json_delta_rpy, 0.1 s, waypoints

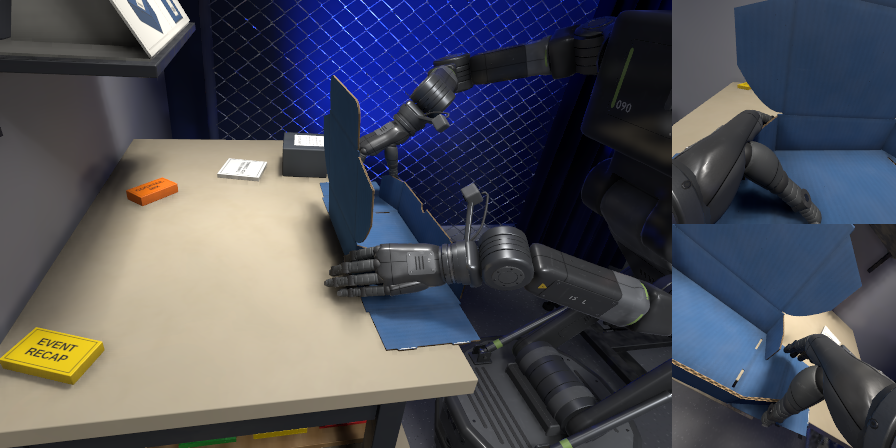R 524 -168 848, 6 0 -100, 100 2 6, 96, tips 14 -10 124, 21 103 125, 4 103 125, -13 104 122, -28 102 104. L 596 93 818, 36 -67 -65, -93 -24 -26, 96, tips 27 33 112, 21 -78 124, 4 -106 125, -14 -121 117, -32 -112 97. Base. Camera 780 648 1234, -19 -84 -50, -98 18 8

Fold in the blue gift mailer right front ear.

{"right": {"position": {"x": 14.0, "y": 23.4, "z": 1.2}, "rotation": {"roll": 0.1, "pitch": -3.9, "yaw": -0.6}, "thumb": {"thumb_x": 1.0, "thumb_y": 1.4, "thumb_z": 0.5}, "index": {"index_x": 0.3, "index_y": 1.0, "index_z": -0.5}, "middle": {"middle_x": 0.1, "middle_y": -0.4, "middle_z": -0.1}, "ring": {"ring_x": 0.1, "ring_y": -0.7, "ring_z": -0.1}, "little": {"little_x": 0.1, "little_y": 0.1, "little_z": 0.2}}, "left": {"position": {"x": -1.3, "y": 2.4, "z": -10.2}, "rotation": {"roll": 1.4, "pitch": -1.6, "yaw": -0.8}, "thumb": {"thumb_x": -20.9, "thumb_y": -1.0, "thumb_z": -1.3}, "index": {"index_x": 0.1, "index_y": 1.4, "index_z": 0.0}, "middle": {"middle_x": 0.1, "middle_y": 0.7, "middle_z": -0.2}, "ring": {"ring_x": 0.1, "ring_y": 0.0, "ring_z": 0.0}, "little": {"little_x": 0.9, "little_y": 0.6, "little_z": 0.0}}, "base": {"forward": 0.8, "left": -0.1, "turn_left": 0.0}}
